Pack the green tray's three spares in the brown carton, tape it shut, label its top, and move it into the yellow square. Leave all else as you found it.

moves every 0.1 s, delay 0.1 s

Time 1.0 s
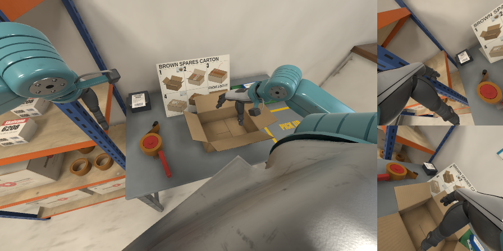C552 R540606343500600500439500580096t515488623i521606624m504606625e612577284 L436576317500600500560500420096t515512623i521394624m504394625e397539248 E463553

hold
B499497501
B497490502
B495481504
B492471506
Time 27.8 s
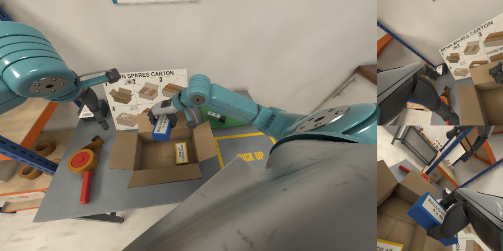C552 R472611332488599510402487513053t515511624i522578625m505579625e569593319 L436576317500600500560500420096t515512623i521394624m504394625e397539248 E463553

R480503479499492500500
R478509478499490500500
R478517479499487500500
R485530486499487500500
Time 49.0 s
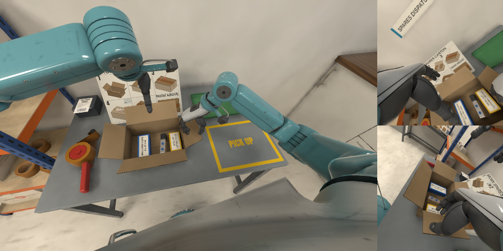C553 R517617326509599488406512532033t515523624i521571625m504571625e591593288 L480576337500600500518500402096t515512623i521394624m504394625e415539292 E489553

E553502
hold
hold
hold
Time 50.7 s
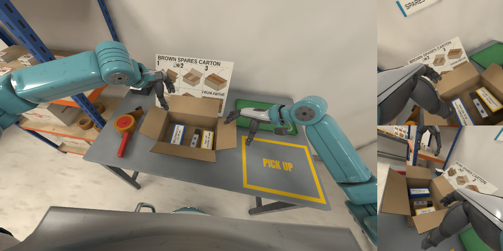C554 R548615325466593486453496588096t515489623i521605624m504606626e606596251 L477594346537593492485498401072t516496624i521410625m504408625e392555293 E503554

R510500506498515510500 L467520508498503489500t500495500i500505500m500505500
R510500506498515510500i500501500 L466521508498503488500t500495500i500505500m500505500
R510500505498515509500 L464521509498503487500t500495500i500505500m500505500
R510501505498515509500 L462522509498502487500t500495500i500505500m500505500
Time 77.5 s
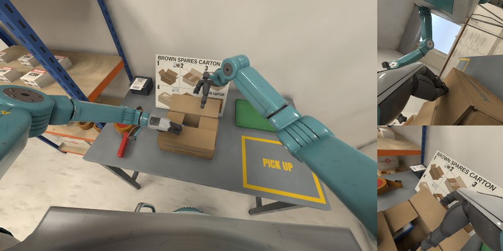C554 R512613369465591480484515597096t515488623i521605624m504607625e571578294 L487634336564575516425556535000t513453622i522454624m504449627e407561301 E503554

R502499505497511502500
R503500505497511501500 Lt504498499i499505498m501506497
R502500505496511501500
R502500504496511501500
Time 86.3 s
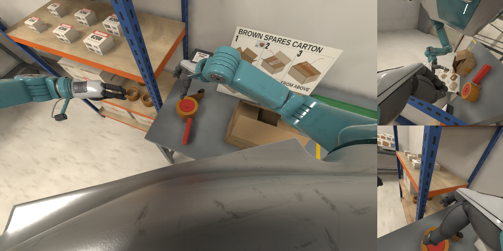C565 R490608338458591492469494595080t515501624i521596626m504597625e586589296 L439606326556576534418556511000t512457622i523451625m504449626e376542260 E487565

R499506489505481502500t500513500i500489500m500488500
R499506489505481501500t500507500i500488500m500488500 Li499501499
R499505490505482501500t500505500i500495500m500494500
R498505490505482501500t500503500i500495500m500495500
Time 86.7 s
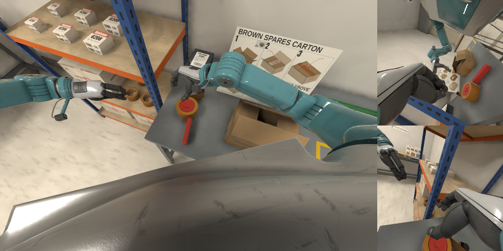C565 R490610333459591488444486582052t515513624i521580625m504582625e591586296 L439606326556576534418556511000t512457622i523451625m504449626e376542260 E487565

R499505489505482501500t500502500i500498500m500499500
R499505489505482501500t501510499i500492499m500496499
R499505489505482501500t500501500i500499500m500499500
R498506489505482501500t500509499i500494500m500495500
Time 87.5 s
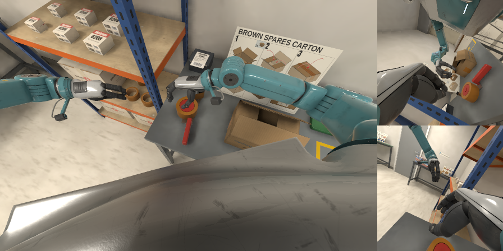C565 R489615323465592481412474539044t515518624i521577625m504577625e595580299 L439606326556576534418556511000t512457622i522450625m504449626e376542260 E487565

R498505489505481501500
R498505489505481501500
R498505489505482501500
R499506488505482501500
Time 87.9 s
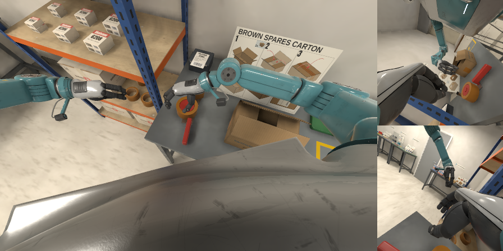C565 R488617318469593479405470511046t515517624i521577625m504577625e592580301 L439606326556576534418556511000t512457622i522450625m504449626e376542260 E487565

R499506488506482501500
R498505488506481501500
R498505489505481500500
R498505489505482501500
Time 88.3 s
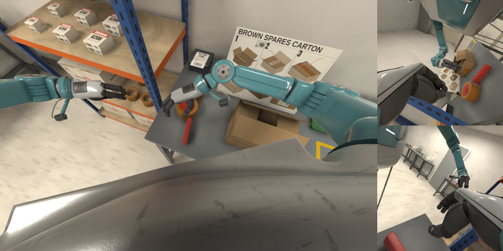C565 R488619313473594479406469483046t515517624i521578625m504577625e588581303 L439606326556576534418556511000t512457622i522450625m504449626e376542260 E487565

R498505489505482501500
R499505489505482501500 Li499502500
R498505489505482501500
R498506488506482501500
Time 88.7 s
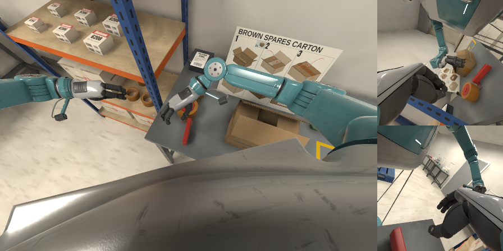C565 R487622308477595480415470456046t515516624i521578625m504577625e582582305 L439606326556576534418556511000t512457622i522450625m504449626e376542260 E487565

R498505488506481501500e486498507
R499505488505482500500e485497508
R499505489505482500500 Lm500501499
R498505489505481501500
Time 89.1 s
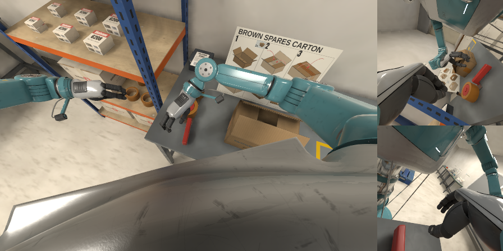C565 R487624303481596482431474433046t515516624i521578625m504577625e576582307 L439606326556576534418556511000t512457623i522451625m504449626e376542260 E487565

R498505489506481501500
R499505489506481501500
R500505490505481501500
R500505492505481501500
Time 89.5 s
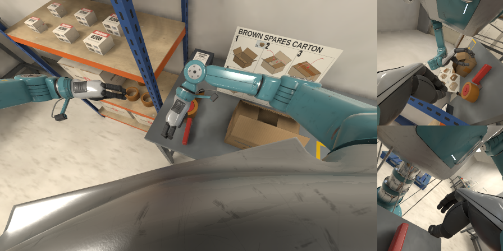C565 R487626299484598485453479414046t515516624i521578625m504577625e569582309 L439606326556576534418556511000t512457622i522451625m504449626e376542260 E487565

R500505492506481501500
R500505493506481501500
R501505495505482500500
R501505496505482501500
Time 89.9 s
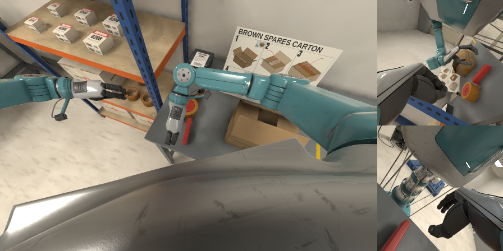C565 R487629296486598489480486403046t515516624i521578625m504577625e562581311 L439606326556576534418556511000t512457622i522451625m504448626e376542260 E487565

R501504497506482501500
R502504498506482501500
R503504499505482501500 Lm500502499
R503504500505482501500e487492505
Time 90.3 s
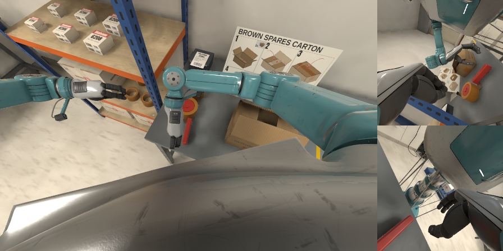C565 R487631295487599493506494400046t515516624i521578625m504577625e557580312 L439606326556576534418556511000t512457622i522451625m504449626e376542260 E487565

R503504501505482501500
R503503502505482500500
R503503503505482501500
R504503504505483501500
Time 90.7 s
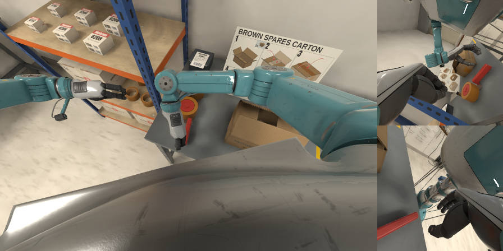C565 R489632296487599497536502407046t515516624i521578625m504577625e552577313 L439606326556576534418556511000t512457622i522451625m503449626e376542260 E487565

R505503505506483501500
R505503506506483501500
R505503508505482501500
R506503509505482501500
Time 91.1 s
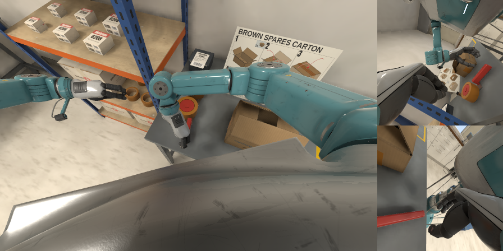C565 R491633298485599501556509417046t515516624i521578625m504577625e549575314 L439606326556576534418556511000t512457622i522451625m503449626e376542260 E487565

R506503510505482501500
R507504510506482501500
R507503510506482501500
R507503510505482500500
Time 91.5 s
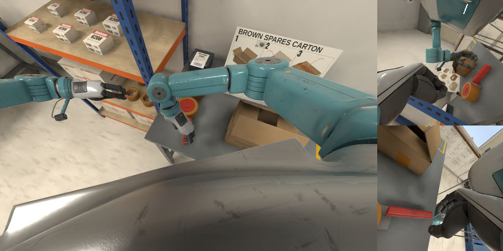C565 R493635303483598505576516436046t515516624i521578625m504577625e549572315 L439606326556576534418556511000t512457622i522451625m503449626e376542260 E487565

R506503510505482500500
R506503510506482501500
R507503510506482501500
R507503510505482501500
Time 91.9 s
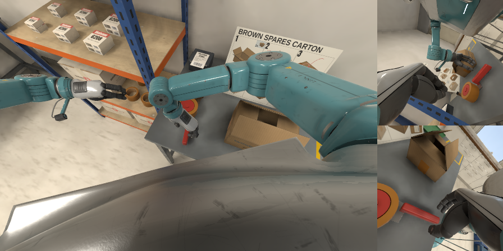C565 R496636307480598508589521460046t515516624i521578625m504577625e550570317 L439606326556576534418556511000t512457622i522451625m503449626e376542260 E487565

R506503510505483501500
R504502506503490501500
hold
R500500501500500500500
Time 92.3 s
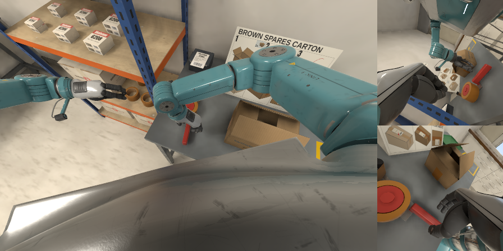C565 R498637310477597509595524479046t515516624i521578625m504577625e551568317 L439606326556576534418556511000t512457622i522451625m503449626e376542260 E487565

hold
R499503500
R500518499501499500500
R500534498502497500500
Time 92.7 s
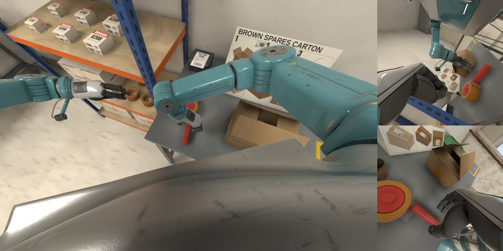C565 R498638310477597509595524480046t515516624i521578625m504577625e550570317 L439606326556576534418556511000t512457622i522451625m503449626e376542260 E487565

R501538499
R500533500
R500519500
hold
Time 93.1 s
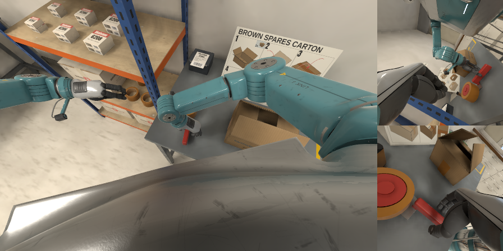C565 R498653310477597510595524482046t515516624i521578625m504577625e548575313 L439606326556576534418556511000t512457622i522451625m503449626e376542260 E487565

hold
R501500500t501503500i500498500m500498500
Rt501505500i500496500m500496500
Rm500496500
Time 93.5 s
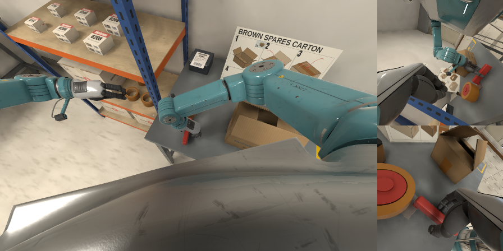C565 R498654310477597510595524482041t515519624i521576625m504575625e549575313 L439606326556576534418556511000t512457622i522451625m503449626e376542260 E487565

Rt500504500i500496500m500496500
Rt500503500i500496500m500496500
Rt500503500i500496500m500496500
Rt500503500i500496500m500496500
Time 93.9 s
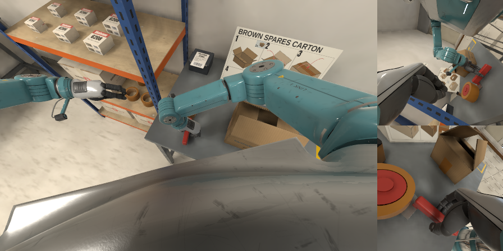C565 R498654310477597510595524482032t515523624i521571625m504570625e549575313 L439606326556576534418556511000t512457622i522451625m503449626e376542260 E487565

Rt500503500i500497500m500496500
Rt500503500i500497500m500496500
Rt500503500i500497500m500496500
Rt500503500i500497500m500496500
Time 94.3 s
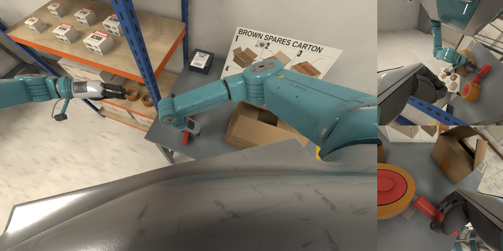C565 R498654310477597510595524482024t516526624i521567625m504565625e549575313 L439606326556576534418556511000t512457622i522451625m503449626e376542260 E487565

Rt500504500i500497500m500501500
Ri500497500
Rt499499500i500496500m500501500
Rt500505499i500498500m500498500
Rt501519494i500490496m500493498
Rt503531488i500482493m500490496
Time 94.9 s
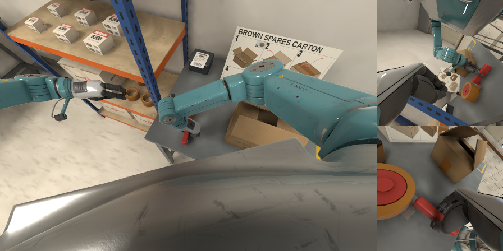C565 R498653310477597510595524482019t515529624i521563625m504564625e549575313 L439606326556576534418556511000t512457622i522451625m503449626e376542260 E487565

Rt504533486i499480492m500489496
Ri499480492
Rm501489496
Ri499480492
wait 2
R499482501501500498500
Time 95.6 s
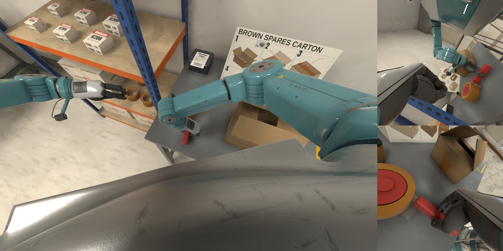C565 R498654310477597510595524482017t515531624i520563625m504563625e549575313 L439606326556576534418556511000t512457622i522451625m503449626e376542260 E487565

R499463503502501496500
R499453503503501495500e493470514
R500452503503501495500e490462515
R499451502504501494500e486457513
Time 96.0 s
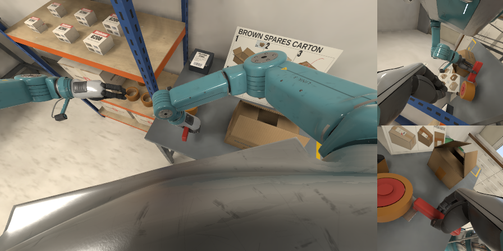C565 R498639311483598513597519482017t516531624i520562625m504563624e546564318 L439606326556576534418556511000t512457622i522451625m503449626e376542260 E487565

R499450501504501493500e484455510
R499452499504501493500e481451507
R498455499504500493500e481452503
R498459498504500493500e482456499
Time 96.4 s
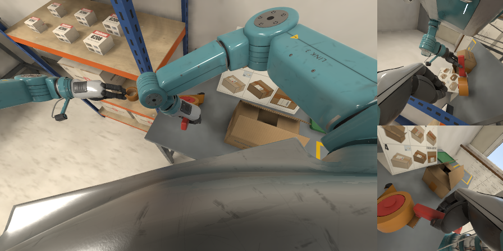C565 R498618312493598518598510482016t517531624i520562624m505562624e539544321 L439606326556576534418556511000t512457622i522451625m503449626e376542260 E487565

R499464498504501493500e483464496
R499471498504501495500t501532486m500491497e486469495
R499475499503500496500e490472495
R499476499502500497500e494479496
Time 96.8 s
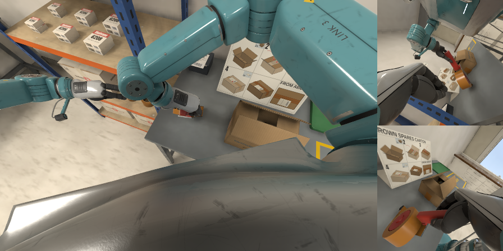C565 R498604311502597524598503482016t516531624i519561624m504562624e533531320 L439607326556576534418556511000t512457622i522451625m503449626e376542260 E487565

R499474500502500497500e498482497 Lm501502499
R500465500e500471495 Le500499500
R500458500e501462492
R500469500e503472494 Lm500502499
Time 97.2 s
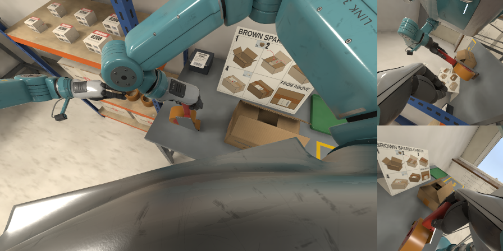C565 R498591311505597525598500482016t514531624i519561624m504562624e533519317 L439606325556576534418556511000t512457623i522451625m504449626e376542260 E487565

R500488500
hold
hold
L490500485e490503482
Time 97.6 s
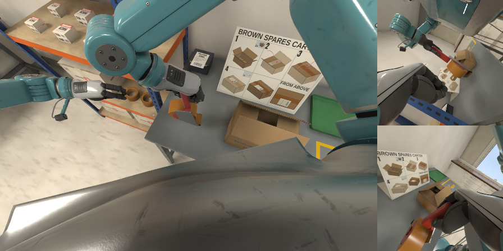C565 R498586311505597525598500482016t514531624i520561624m504563625e533517317 L439607326556576534418556511000t512457623i522451625m504449626e377542260 E487565

L480500471e483503468
L475502465
L476504465
L477508466e489505467
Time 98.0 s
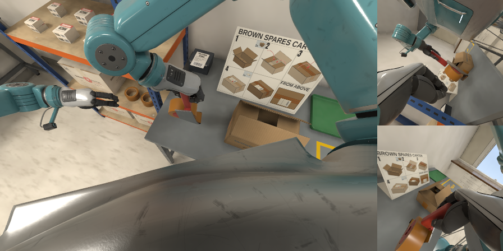C565 R498586311505597525598500482016t514531624i520561624m504563625e533517317 L431607314556576534418556511000t512457623i522451625m504449626e370542247 E487565

L478509468
L486507479
L495503493
Lt500500499
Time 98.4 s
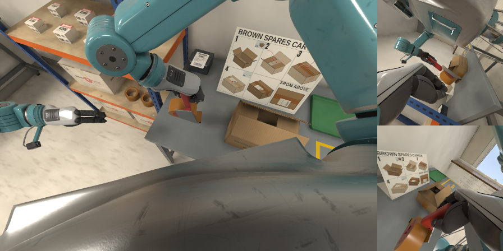C565 R498586311505597525598500482016t514531624i520561624m504563625e533517317 L424610303556575534418556511000t512457623i522451625m504449626e368544238 E487565

hold
Rt505532486 B500500499
Lt500499500 B502503491
L500500500 B505507475
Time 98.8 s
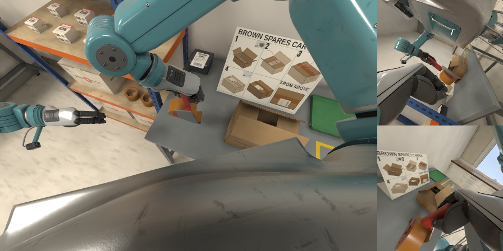C565 R498586311505597525598500482016t515531624i520561624m504563625e533517317 L424610304556576534418556511000t512458622i522451625m504449625e367544239 E487565

B509512458
B513515445
B515517438
L500500500 B515518436
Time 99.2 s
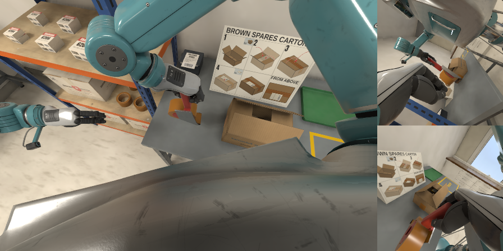C565 R498586311505597525598500482016t515531624i520561624m504563625e534517317 L424610304556576534418556511000t512458622i522451625m504449626e367544242 E487565

B513517440
B511514450
B508510463
B504505480
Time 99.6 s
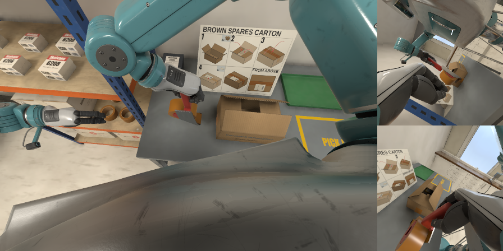C565 R498586311505597525598500482016t515531624i520561624m504563625e534517317 L424610303556576534418556511000t512458622i522451625m504449626e367544240 E487565

hold
hold
hold
hold
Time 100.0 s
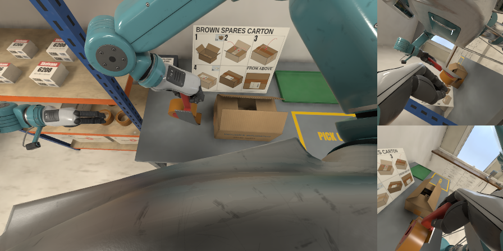C565 R498586311505597525598500482016t515531624i520561624m504563625e533517317 L424610304556576534418556511000t512458622i522451625m504449626e367544238 E487565

hold
E492494
E472480
E449465
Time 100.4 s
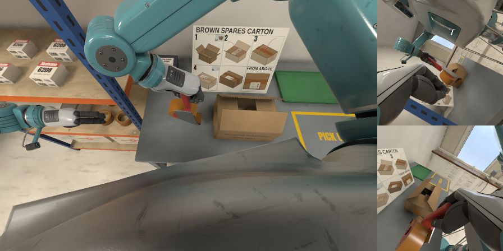C564 R497587311505597525599500484016t515531624i520561624m504563625e531517317 L423610302555576535418556510000t512458622i522451625m504449626e367544236 E486565

E440459
E452467
hold
hold
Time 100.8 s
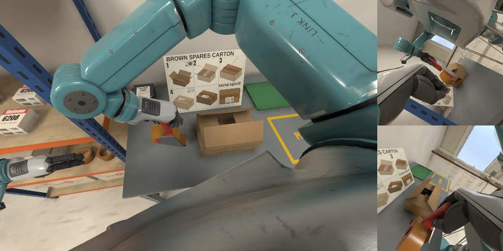C555 R479589306499597526600500507016t515531624i520561624m504563625e511520320 L409613280546576547418556490000t512458622i522451625m504449626e371547203 E472555

hold
hold
hold
hold
